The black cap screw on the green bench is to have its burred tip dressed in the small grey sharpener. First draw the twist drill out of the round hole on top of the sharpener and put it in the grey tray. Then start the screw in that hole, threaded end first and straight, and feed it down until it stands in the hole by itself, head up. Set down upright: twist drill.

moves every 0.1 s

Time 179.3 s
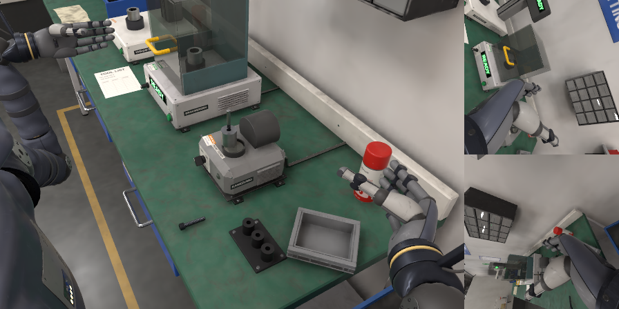C541 R546600355452492587579538548096t515488623i521606624m504606625r487607622l472604602e516660267 L418597471598483488483471406096t515512623i521394624m504394625r487393622l472396602e378678441

hold
Lm500502500
Li498500500m500519499r500511501l500502501
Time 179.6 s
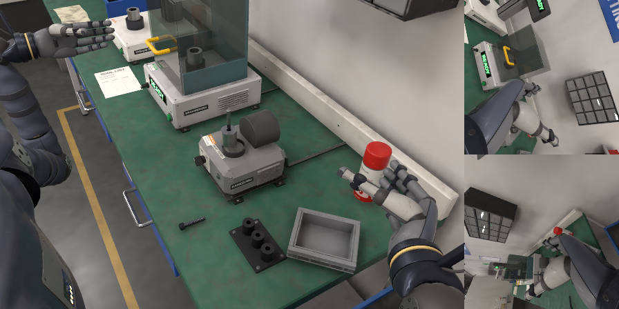C541 R546600355452492587579538548096t515488623i521606624m504606625r487607622l472604602e516660267 L418597471598483488483471406096t515512623i521394624m504395625r487393622l472396602e378678441

Li496500500m500544485r500542494l502524507
Li495500500m502555462r502563467l506554496
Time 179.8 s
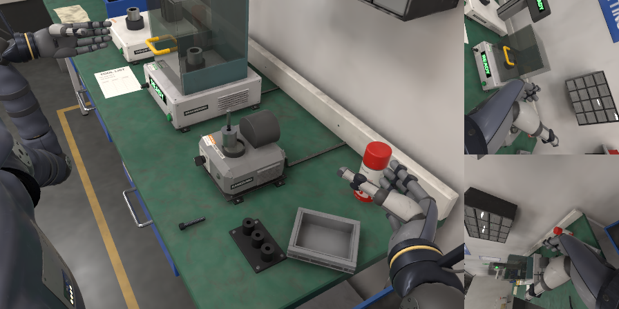C541 R546600355452492587579538548096t515488623i521606624m504606625r487607622l472604602e516660267 L418597471598483488483471406086t515512623i518395624m504428617r487423620l473411608e378678441

Lm502541456r503551448l507561468
Li498500500m502518469l505539455
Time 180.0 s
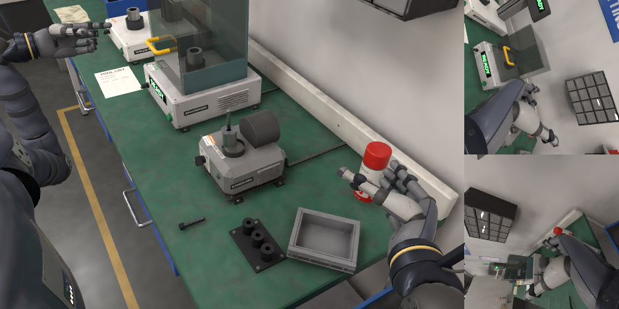C541 R546600355452492587579538548096t515488623i521606624m504606625r487607622l472604602e516660267 L418597471598483488483471406072t515512623i516396624m506455585r490460581l478459587e378678441

Ll501511465
Lm500501494l500500486
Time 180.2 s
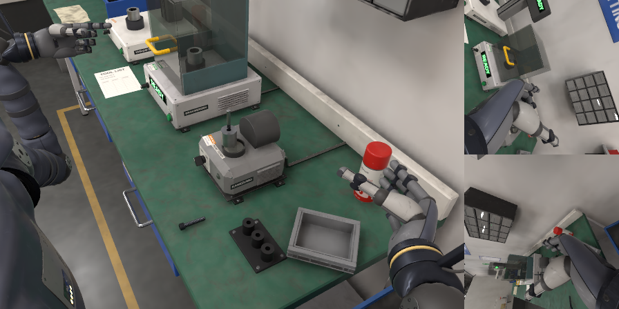C541 R546600355452492587579538548096t515488623i521606624m504606625r487607622l472604602e516660267 L418597471598483488483471406071t515512623i516395624m506457578r490461571l478462564e378678441

Lt500499500i500501500m500500495r500499495l500499494
L508504500501501503500t500491501i500509501l501499496
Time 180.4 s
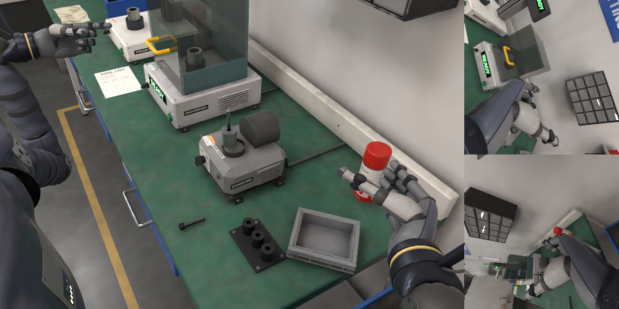C541 R546600355452492587579538548096t515488623i521606624m504606625r487607622l472604602e516660267 L418597471598483488483471406070t515511623i516396624m506457575r490460568l478461561e378678441

L520512499503502507500t500487501i500511501
L531518499505503510500t500485501i500515501
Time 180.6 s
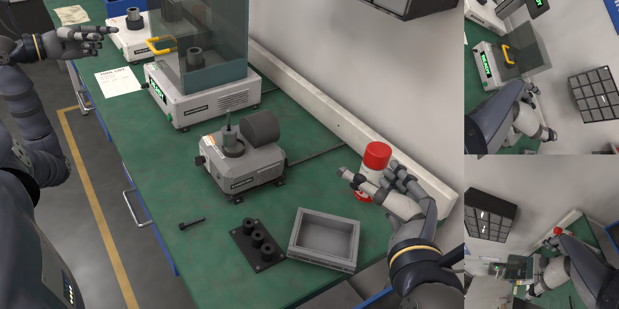C541 R546600355452492587579538548096t515488623i521606624m504606625r487607622l472604602e516660267 L423601471598490486483473405056t515502624i516405625m506457574r490460566l479461560e378678440

L538522499507503512500t500487500i500514500
L541523499507504513500t500487500i500513500
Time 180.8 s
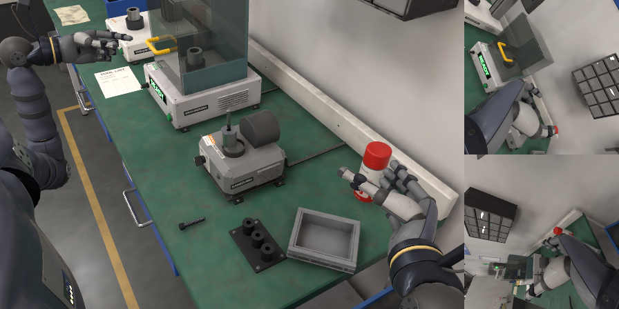C541 R546600355452492587579538548096t515488623i521606624m504606625r487607622l472604602e516660267 L432606471598500483483477404043t515494624i516415625m506457574r490460566l479461560e378680439

L541524499507504514500t500486500i500512500
L540524499507504514500t500487500i500512500
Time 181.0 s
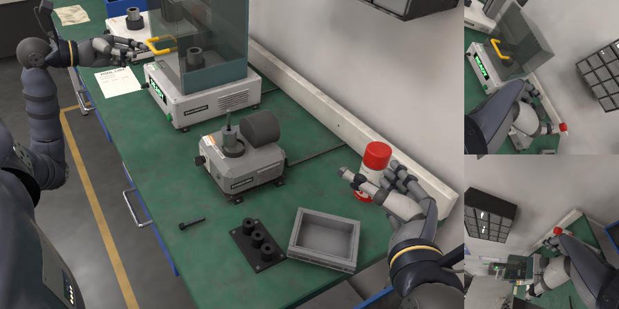C541 R546600355452492587579538548096t515488623i521606624m504606625r487607622l472604602e516660267 L441612471597512480482480404031t515485624i516422625m506457574r490460566l479461560e377680438

L539523499507504514500t500490500i500505500
L537520499507504515500t500498500i500505500
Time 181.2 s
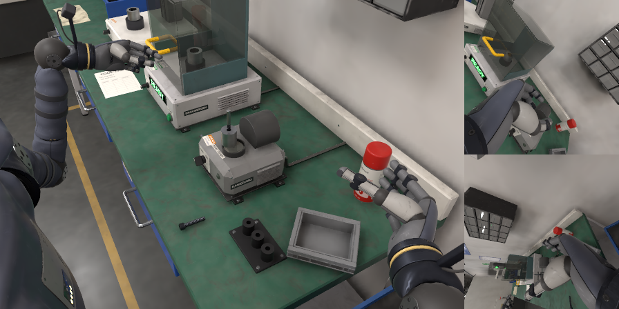C541 R546600355452492587579538548096t515488623i521606624m504606625r487607622l472604602e516660267 L450618470595523477481483403023t515479624i516426625m506457574r490460566l479461560e376678439

L534519499507504515500t500498500
L531516499508504515500t500498499i500505499
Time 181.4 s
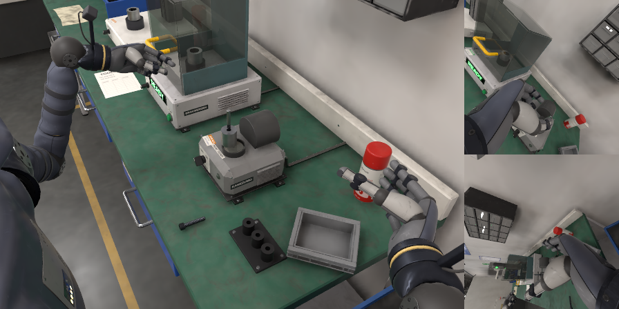C541 R546600355452492587579538548096t515488623i521606624m504606625r487607622l472604602e516660267 L455621470592532476480485403023t515480624i516428625m506457574r490460566l479461560e374675442

L527514499508504515500t501484496i501516496m500500498r500500497l500500498
L525512499507504515500t500496499i500504499m500499500r500500499l500501500
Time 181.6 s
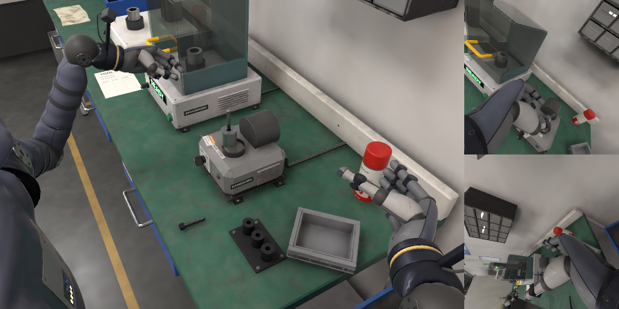C541 R546600355452492587579538548096t515488623i521606624m504606625r487607622l472604602e516660267 L463626470585547475478489403009t516471622i516437623m506457573r490460565l479461559e373670446

L525511499507504514500t501489498i501511498m500500498r500500498l500500498
L525512499508504514500t499508502i499491502m500500502r500500502l500500501
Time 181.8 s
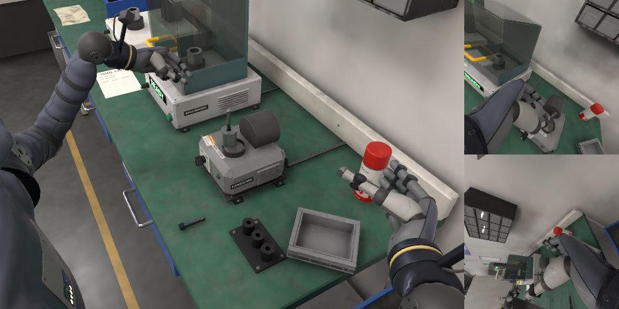C541 R546600355452492587579538548096t515488623i521606624m504606625r487607622l472604602e516660267 L467628470580555475476491403009t516470622i516437623m506456573r490460565l479461559e373664450

L524512499508504515500i499492502
L523511499508504515500
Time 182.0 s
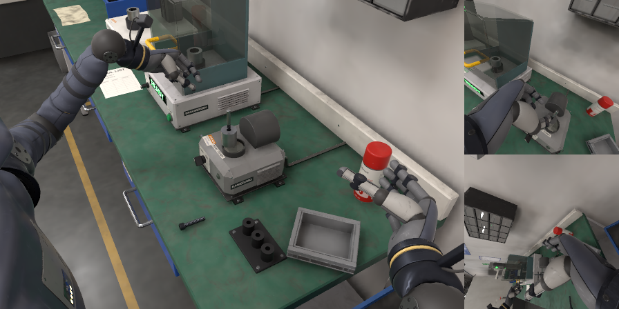C541 R546600355452492587579538548096t515488623i521606624m504606625r487607622l472604602e516660267 L473632470570568477474494404017t515476624i515430625m506457574r490460566l479461559e375657454

L521510499508504515500
L521510499507504514500
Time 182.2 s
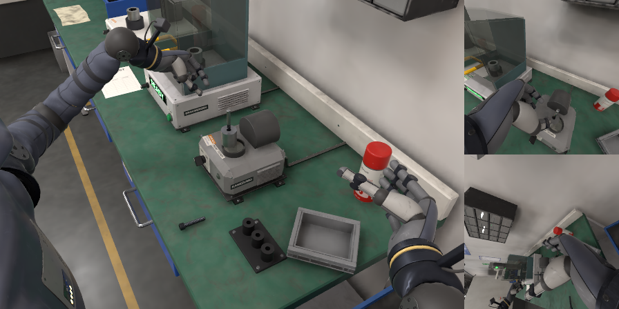C541 R546600355452492587579538548096t515488623i521606624m504606625r487607622l472604602e516660267 L476634469563574478472496404019t515477624i515429625m506457575r490460566l479461559e378652457

L521510499507504514500
L522511499508504515500
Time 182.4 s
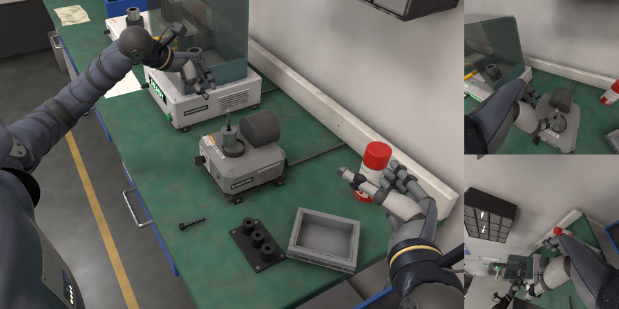C541 R546600355452492587579538548096t515488623i521606624m504606625r487607622l472604602e516660267 L482637470551584481468498405020t515478624i515429625m506457575r490460566l479461559e385649459

L522511498508504515500
L516507498506503511500
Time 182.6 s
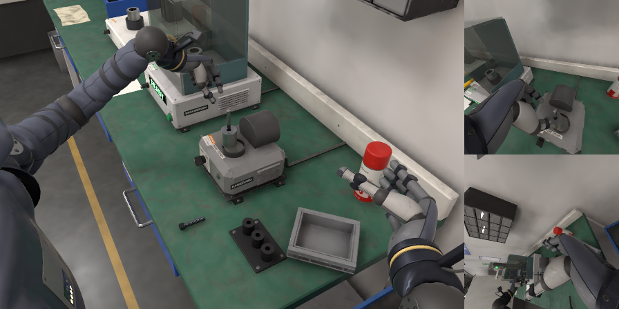C541 R546600355452492587579538548096t515488623i521606624m504606625r487607622l472604602e516660267 L486640469541590484465499406020t515478624i515429625m506457575r490460566l479461559e393648460

L507503499
hold
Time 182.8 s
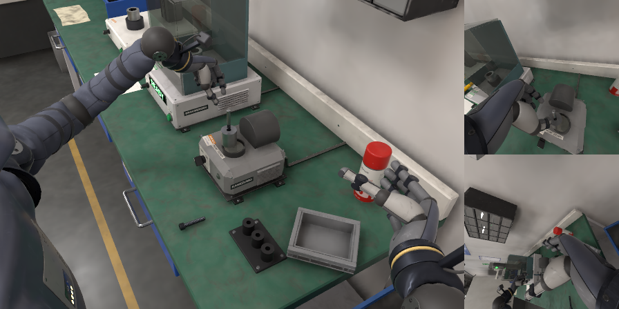C541 R546600355452491587579538548096t515488623i521606624m504606625r487607622l472604602e516660267 L487641469539591485465500406020t515478624i515429625m506457575r490460566l479461559e396647460

hold
L499499500
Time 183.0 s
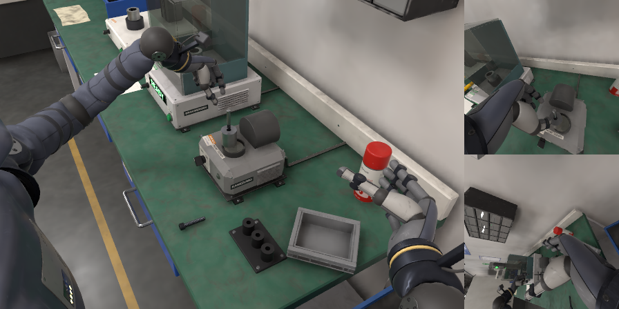C541 R546600355452492587579538548096t515488623i521606624m504606625r487607622l472604602e516660267 L487640469539591485465500406020t515478624i515429625m506457575r490460566l479461559e396647460

hold
hold
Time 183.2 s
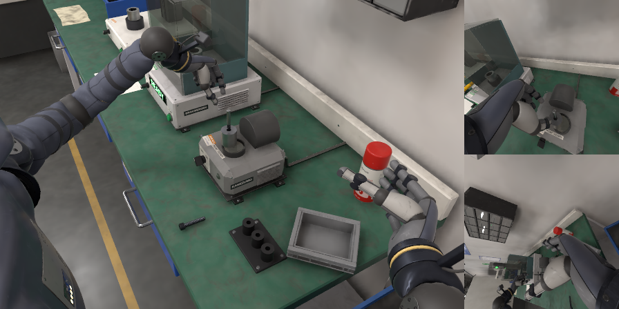C541 R546600355452492587579538548096t515488623i521606624m504606625r487607622l472604602e516660267 L487640469539591485465500406020t515478624i515429625m506457575r490460566l479461559e396647460

L500499499
hold
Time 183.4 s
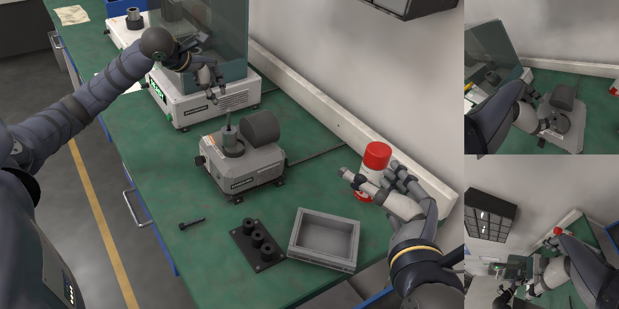C541 R546600355452492587579538548096t515488623i521606624m504606625r487607622l472604602e516660267 L487640469540591485465500406020t515478624i515429625m506457575r490460566l479461559e396647460

hold
hold
L505510499t501495500i500505500
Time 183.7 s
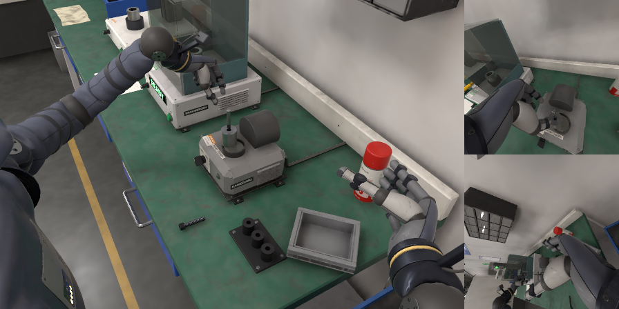C541 R546600355452492587579538548096t515488623i521606624m504606625r487607622l472604602e516660267 L487640469540591485465500406020t515478624i515429625m506457575r490460566l479461559e396647460

L509521498
L510524498t500495500i499505500
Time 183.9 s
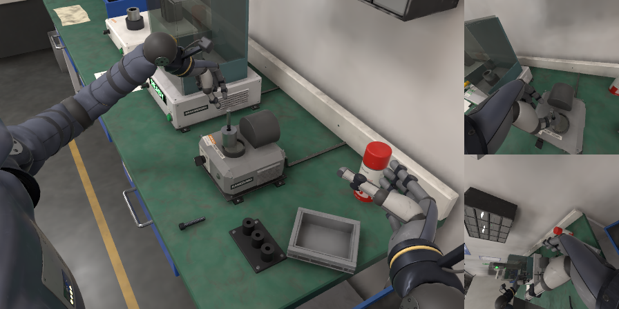C541 R546600355452492587579538548096t515488623i521606624m504606625r487607622l472604602e516660267 L489645469540591485465500406015t515474624i515432626m506457575r490460566l479461559e396649459

L508521499t501491498i501509498m500500499r500500499
L506516499t500499500i500501500m500500499
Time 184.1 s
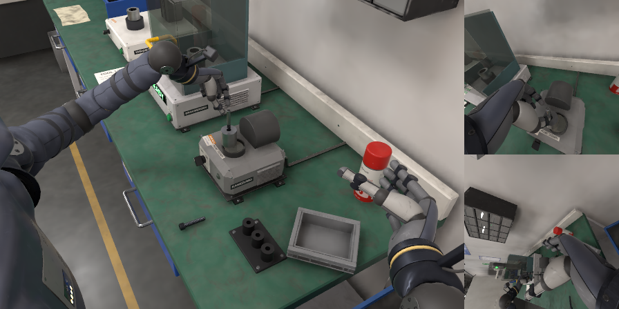C541 R546600355452492587579538548096t515488623i521606624m504606625r487607622l472604602e516660267 L491649469539591485465500406010t515471624i515435625m506457574r490460566l479461559e396651458

L505512499t500493499i501508498m500500499l500500499
L504509499t499503501i499497501m500500501l500500501
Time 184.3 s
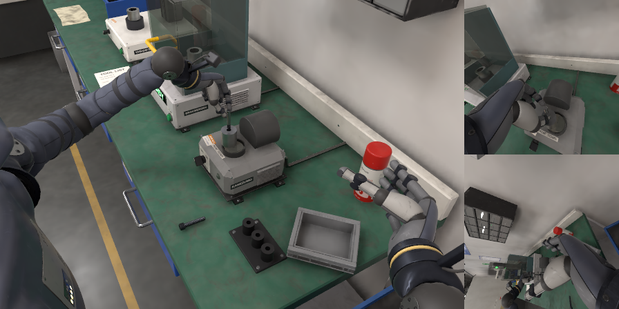C541 R546600355452492587579538548096t515488623i521606624m504606625r487607622l472604602e516660267 L492652468540591485465500406007t516469624i516437625m506457574r490460566l479461559e396653458

L503507499m500500501l500500501
Lr500500501
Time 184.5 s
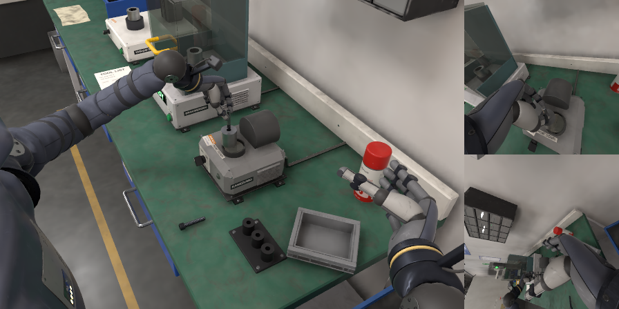C541 R546600355452492587579538548096t515488623i521606624m504606625r487607622l472604602e516660267 L493654468540591485465500406008t515470624i515437625m506457574r490460566l479461560e396653457

hold
hold
hold
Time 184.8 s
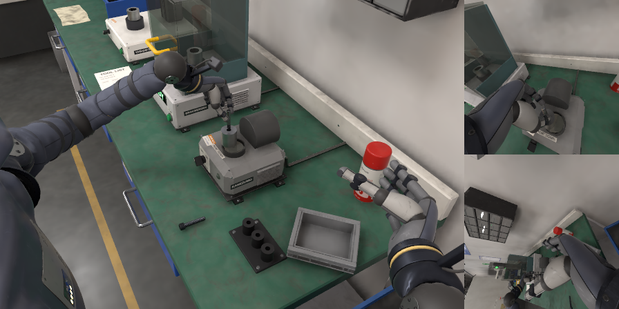C541 R546600355452492587579538548096t515488623i521606624m504606625r487607622l472604602e516660267 L493654468540591485465500406011t515472624i515435626m506457575r490460566l478461560e396654457

hold
L499500500
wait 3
Lt500495500i500506500
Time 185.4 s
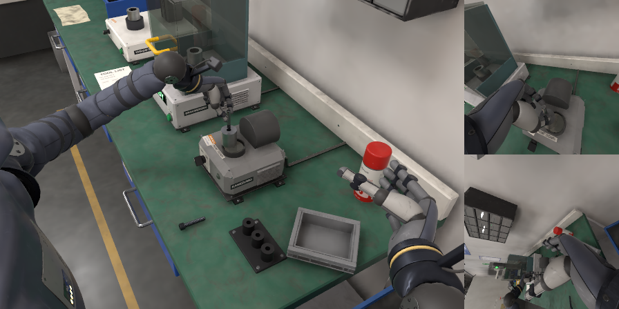C541 R546600355452492587579538548096t515488623i521606624m504606625r487607622l472604602e516660267 L493654468540591485465500406011t515472624i515435626m506457575r490460566l478461560e396654457

L501500500
Lt500495500i501506500
